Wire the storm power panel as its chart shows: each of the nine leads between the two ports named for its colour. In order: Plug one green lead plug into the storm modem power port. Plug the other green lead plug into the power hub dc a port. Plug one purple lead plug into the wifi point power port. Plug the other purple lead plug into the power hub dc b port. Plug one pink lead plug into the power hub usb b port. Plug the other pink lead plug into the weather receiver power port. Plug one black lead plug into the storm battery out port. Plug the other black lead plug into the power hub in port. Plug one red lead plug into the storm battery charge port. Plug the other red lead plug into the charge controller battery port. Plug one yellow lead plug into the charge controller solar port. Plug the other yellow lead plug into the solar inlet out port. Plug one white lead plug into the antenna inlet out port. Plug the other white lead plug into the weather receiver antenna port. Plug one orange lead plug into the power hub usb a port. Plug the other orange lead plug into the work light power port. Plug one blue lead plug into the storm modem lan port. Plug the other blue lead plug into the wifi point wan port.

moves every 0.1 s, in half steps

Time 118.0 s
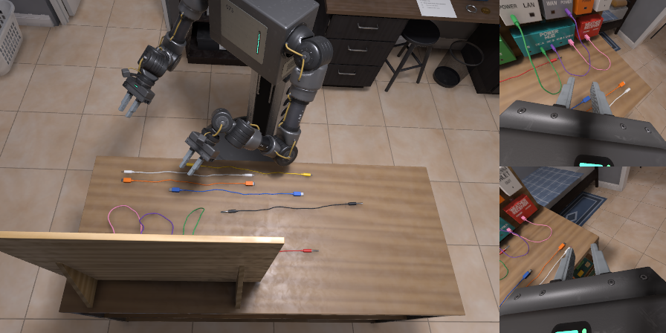C562 R402767435446557439425500567031e429784527 L465767378445557439426500567031e553784414

R506496500 L506498500 B499500544
B500500553
R500500497 B501500559
B500500565
B500500571
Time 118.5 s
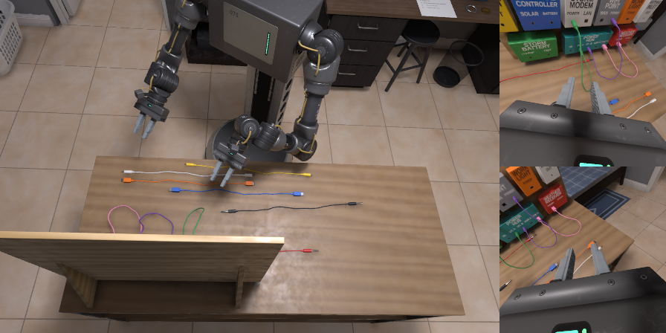C562 R422767410459557429413500550031e429784505 L495767367459557429413500550031e574785421

L504498501 B500500575
R503500500 B500500577
B500500578
B500500580
B500500579
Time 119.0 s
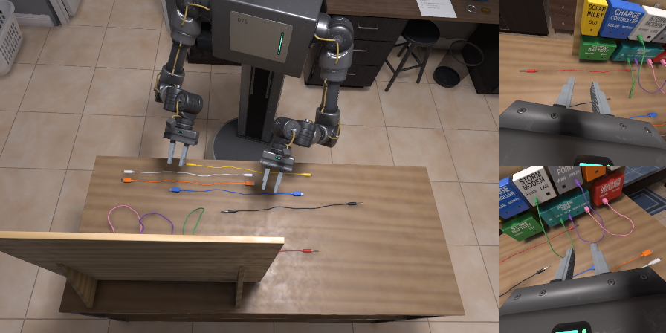C562 R458767382482557420402500522031e436784475 L541767363481557420403500522031e600785438

B500500576
B500500572
B500500567
B500500561
B500500553
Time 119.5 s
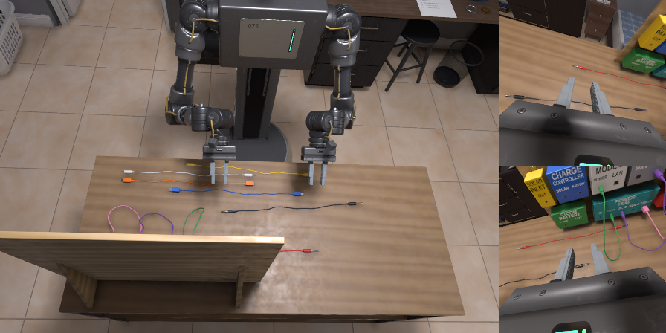C562 R496767367504557418400500495031e450784451 L581767371503557418400499496031e618785458

L497500500 B500500546
R497500500 B500500538
B500500528
B500500518
R496498502 L497498500 B500500508
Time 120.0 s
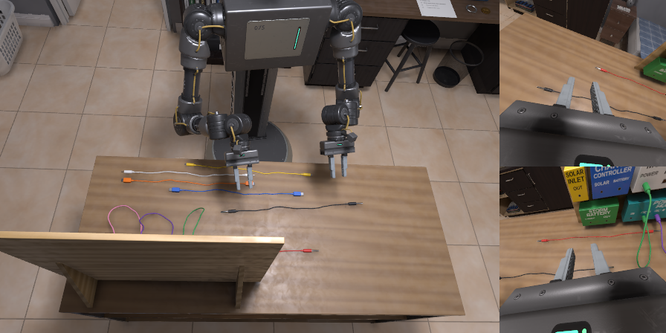C562 R516767364515557419402500482031e459784441 L600767378514557419402500483031e625785470

L496500499
hold
L500500500
R500500500
hold
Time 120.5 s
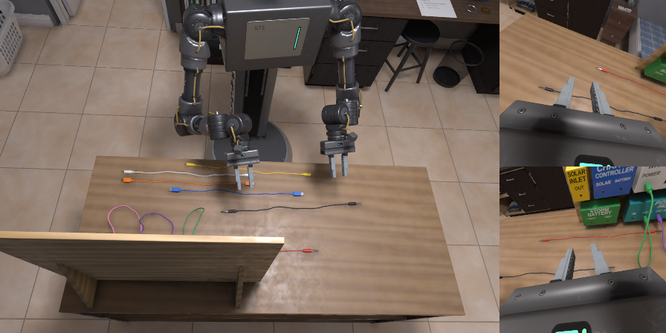C562 R516767364515557419402500482031e460784441 L600767378514557419402500482031e625784470

hold
R500498500 L500498500
R500488500e500488500 L500488500e500488500
R500470500e500470500 L500472500e503470500
R500456500e503460500 L499456501e497460500
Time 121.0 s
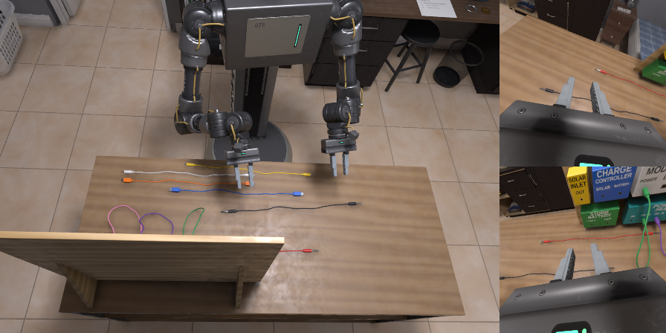C562 R516762364515557419402500482031e460782441 L600763378514557419402500482031e625782470

R499448501e514460502 L500446503e486460498
R499450501e511460502 L500448500e489460498
R501454501e503458500 L500456500e496458499
R500458500e499456499 L501458499e501458499
R500460500e496458499 L500460500e504458501
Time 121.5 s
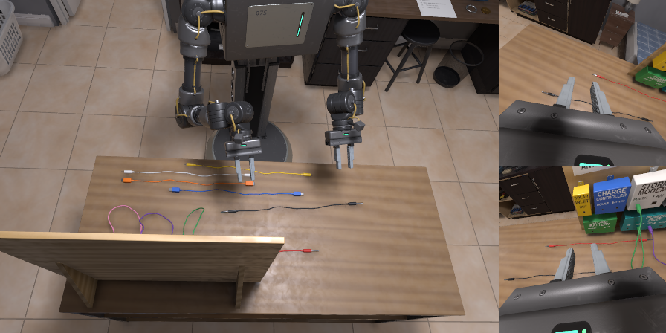C562 R516751364515557419402500482031e462771441 L599751378514557419402500482031e623771469

R500460500e497458500 L500460500e503458500
R500464500e493458499 L501464501e507458501
R500474500e483458498 L500474500e517458505
R500488500e486476498 L500488500e516476504
Le504494501
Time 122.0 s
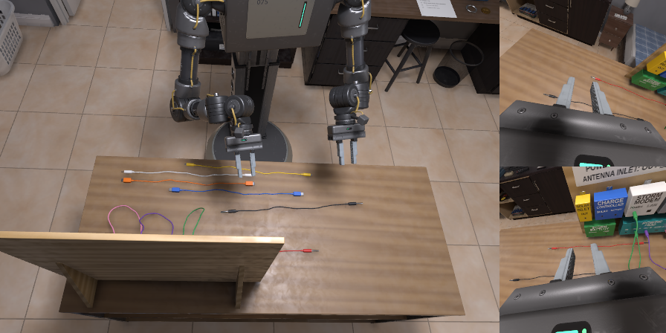C562 R516743364515557419402500482031e459760441 L600743378514557419402500482031e626760470

hold
hold
hold
R499512499501508499500 L506510500501494501500
R497528492504516498500 L511526497504486501500
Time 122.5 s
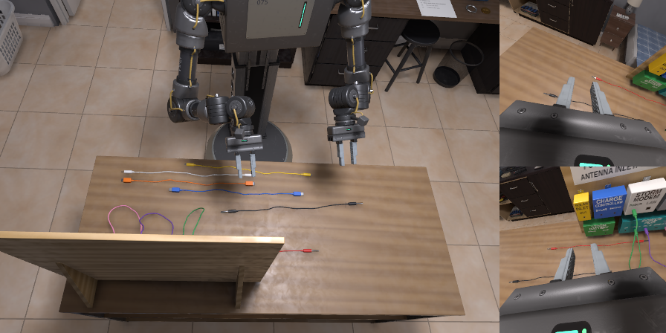C562 R516744364513557419401501484031e457759439 L600744378515558420402499481031e627760469

R491552483507528498500 L521546492507474501500
R489572479508540497500 L532564489510464504500
R485580478508546497500 L538572488510460507500
R486584482510548495500 L538574491510460507500
R488580486510548495500 L536572493510460507500
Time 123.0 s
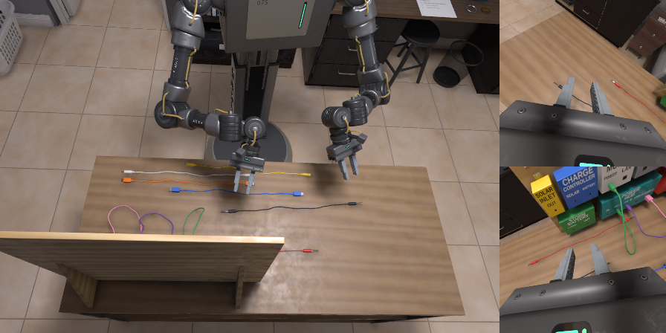C562 R512765358482564425403503526031e451747424 L609763375539565435415499447031e639750462

R488578489510548495500 L534572493512458508500
R488578492510548495500 L532572491510460509500
R488578492508548497500 L532574491509460508500
R491574495507546495500 L531574493509460508500
R493572499507548495500 L531572493508460510500
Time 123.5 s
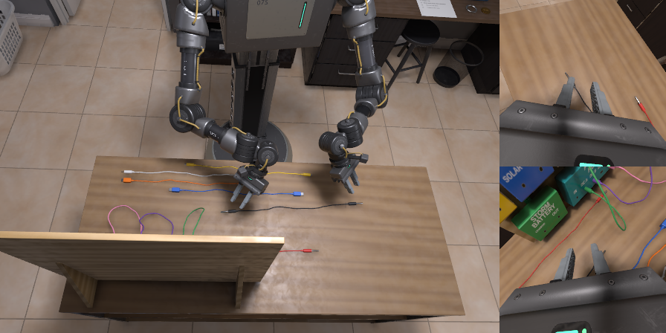C562 R509786356455570445425503566031e464746421 L618783373554574460442499419031e635749456

R493570505506548497500 L527572495506462511500
R495566506506548497500 L525570496505462510500
R496560510504546496500 L521568495505464510500
R498554514503544497500 L517564496505468510500
R501544517503540500500 L513554498503474508500
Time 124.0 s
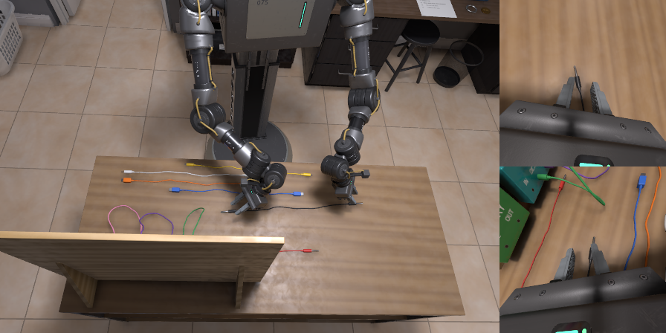C562 R508802358438573469457502590031e481746421 L624800372557580481470499405031e626748451

R502530515503532500500 L506542500503482506500
R502518513501520499500 L503526500502488504500
R500510508501512499500 L503514500500492503500
L500506500
hold
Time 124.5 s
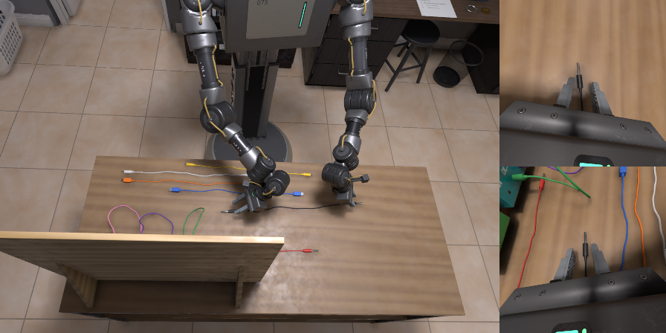C562 R508807360434573483474500597031e490744421 L625807372556582489480500402031e622748449

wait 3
R500500500
L501500501
R503500500
hold
R500500500
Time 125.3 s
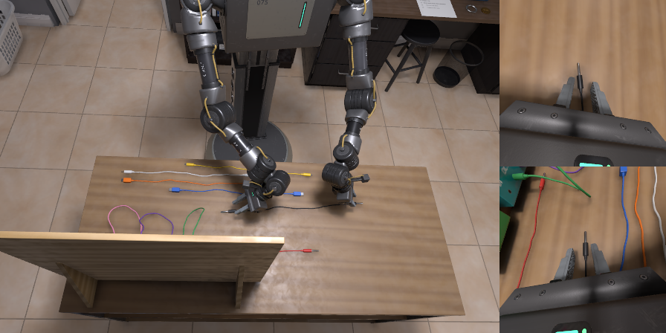C562 R508807360434573483474500597031e490744421 L626807372556582489480500402031e622748449

hold
R497504500 L500504500
R494512500 L504512501
R489520501 L510520501
R487526499 L513526501
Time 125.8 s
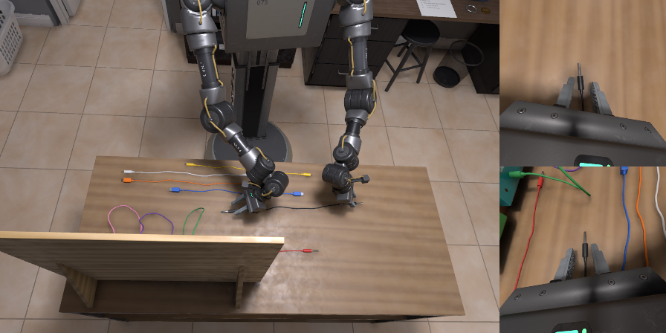C562 R507809360434573482474500597031e490745422 L626809372556582489480500402031e622748449

R489528501 L510526501
R496524502 L503522500
R500518500 L500518500
R501512499 L499514501
R501508501 L499510501
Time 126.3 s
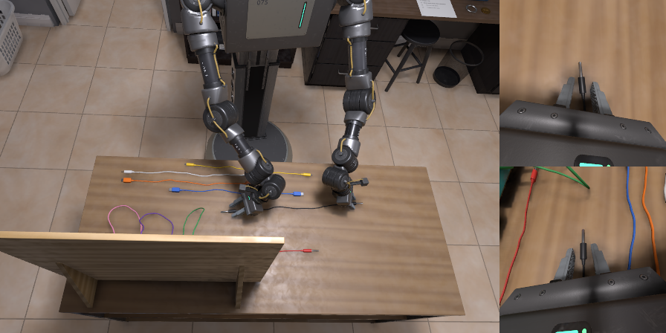C562 R505815360434573483474500597031e493744422 L628815372556582489480500402031e621748448

R501506501 L500506500
hold
hold
L500502500
R500502500500500500469 L500502500500500500469
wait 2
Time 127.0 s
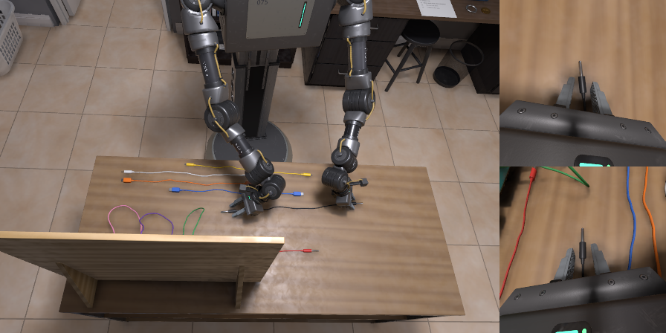C562 R506816360434573482474500597031e494744422 L628816372556582489480500402025e621747448

hold
hold
hold
hold
hold
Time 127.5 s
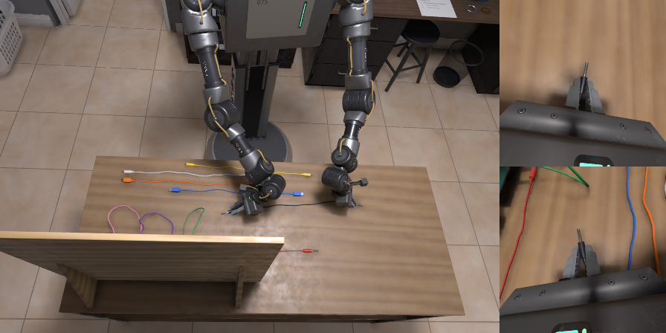C562 R506816361434573482474500597012e494744422 L628816372556582489480500402012e621748448

R499502499
hold
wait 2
R499486499499500499500 L501484501499502499500
R500466497498498496500 L500460500500504497500
R501438499497490492500 L497426500498508496500
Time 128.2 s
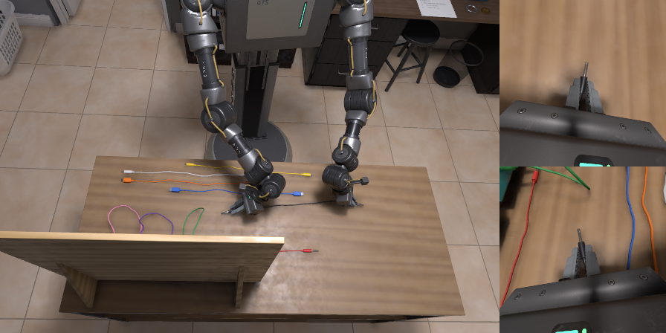C562 R506814360435574482474501597012e489746422 L628814372557581488479500402012e623748449

R503414497495480490500 L492398500498514493500
R503404494495470490500 L489390503497524492500
R507406493495460493500 L482394505497532492500
R510416492496454496500e448510509 L479406505495536490500e525504517
R512428492496452499500 L479422505495536490500
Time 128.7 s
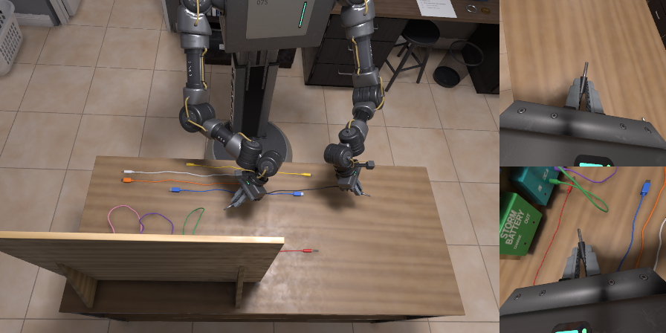C562 R508789359451578460446508584012e471750424 L624785373557577471456499410012e632749455

R512434492497450500500 L476430505495538490500
R513440495496452502500 L473438505494540492500
R511442497494452503500 L471442506494540492500
R513444498493450505500 L472444507493538493500
R513444501493450505500 L469446507493538493500
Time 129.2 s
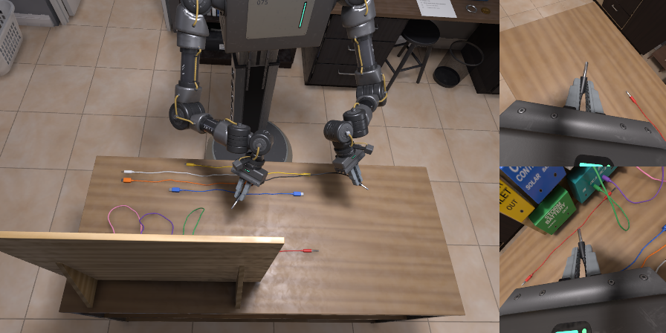C562 R511772358473575439414510550012e461752427 L617768374547570447427498432012e636751460

R513444504492452506500 L468448509490540493500
R512442505490454508500 L466448510490540493500
R510440509488454508500 L464446510491538495500
R512436514485456508500e502524534 L461446510491536495500
R511432518483458509500e516528539 L459444509490536496500
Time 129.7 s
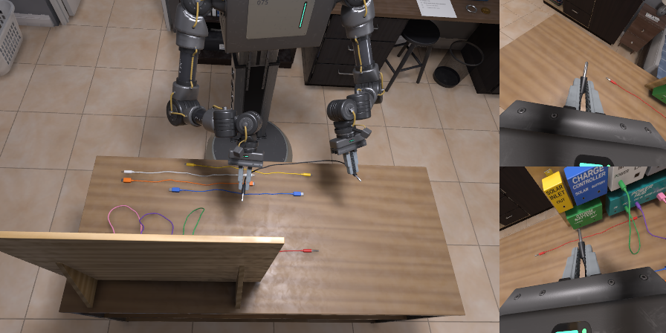C562 R514758359497568427401507511012e459757435 L608755377530564429408498460012e635755467

R509436519483464506500 L462446509490530496500
R507446520483474506500 L469456510493522496500
R503460514487484505500 L480468507493514496500
R500476506492490503500 L487482502496508499500
R500490503 L497490500499504499500e479508502
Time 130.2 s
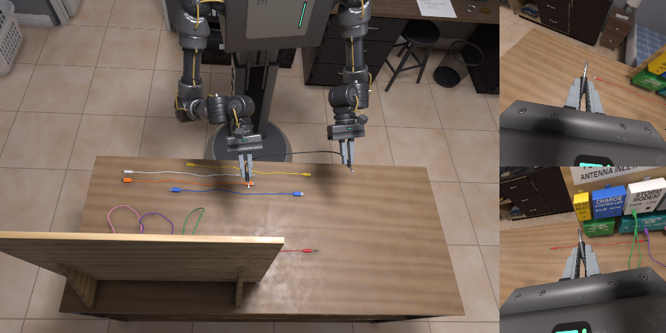C562 R516743364514557419401501484012e463761442 L600743379515557419402500482012e625761470

hold
hold
hold
L500500500 B500500499
B500500489
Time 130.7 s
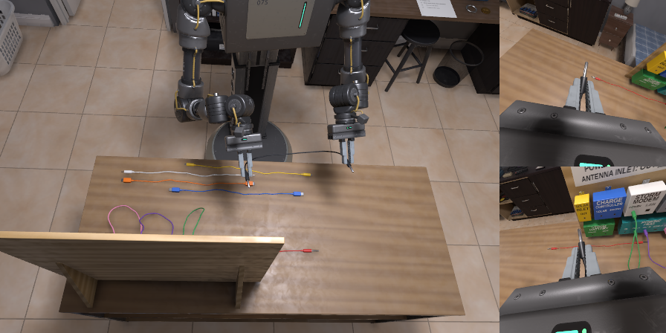C562 R516743364514557419401500483012e462761442 L600743379514557419402500482012e623762470

B500500472
L496500499 B500500457
R494500500 B500500454
B500500462
B500500479
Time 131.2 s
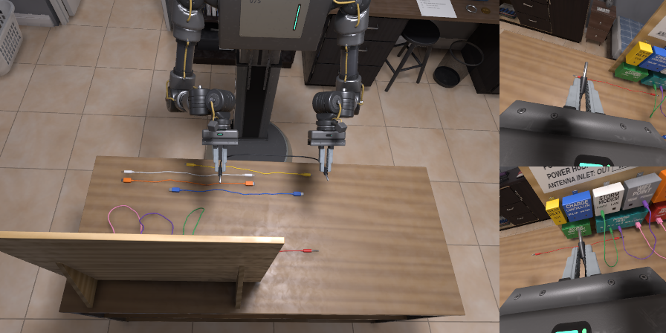C562 R493743368502557418400501498012e453762452 L578743370503557418400500497012e616761458

B506500493
R507498501 L507500501 B519500496
B532500493
B534500491
B525500493
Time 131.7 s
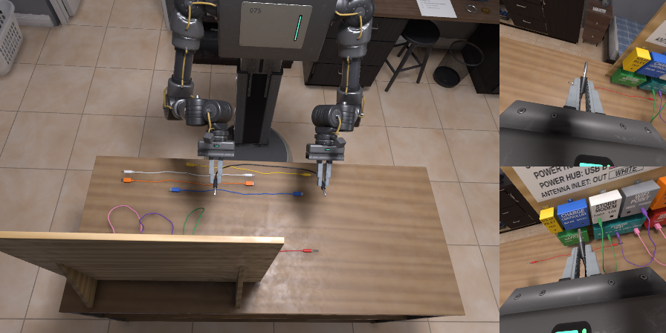C562 R491743357500557418400500500012e451761443 L576743358501557418400500499012e614762444

hold
hold
hold
hold
hold
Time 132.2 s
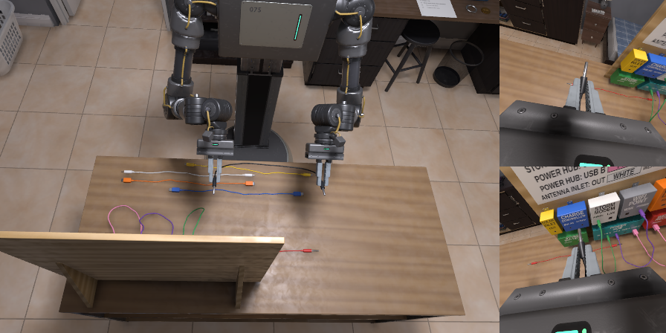C562 R490742357500557418400500501012e451761441 L575742357500557418400500499012e614762441

hold
hold
hold
hold
hold
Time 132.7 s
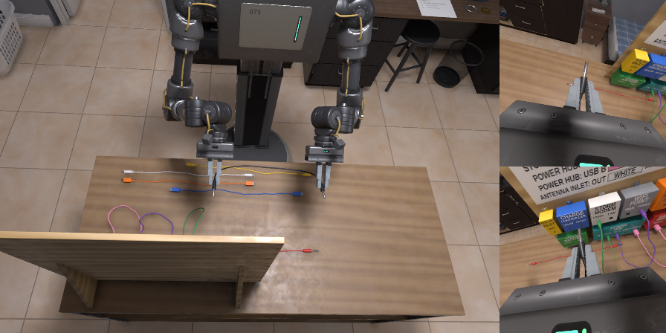C562 R490742356500557418400500501012e451761441 L575742356500557418400500499012e614761441

hold
hold
R499508499e500508500 L501508499e500506500
R500520503e500522500 L500520503e500522500
R500534503e499536499 L500534503e500536500
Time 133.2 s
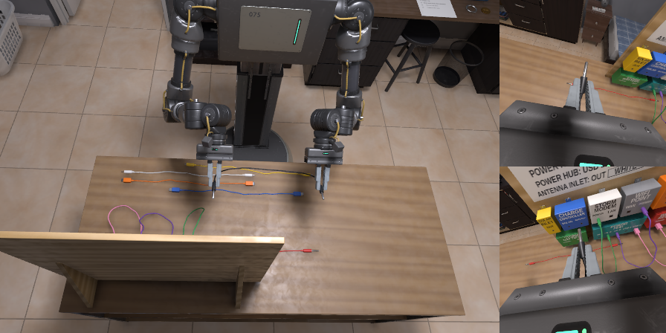C562 R490745355500557418400500501012e451763441 L575745355500557418400500499012e614763441

R501544499e497542500 L500544500e503542500
R500544497e501542499 L500544497e500542500
R500532500e508538500 L499532499e493538499
R501514501e507522501 L499514501e493522499
L500502503
